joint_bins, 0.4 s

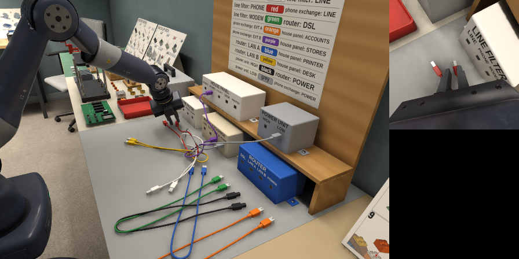R joints -18 46 75 16 33 -70, 633 223 26, 38 28 -88, 91 -27 31, 16. Torso joints 372. Base. Camera 299 -643 486, 39 79 -48, 90 -44 1

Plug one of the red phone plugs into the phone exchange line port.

130 131 123 128 130 127 38 128 128 128 128
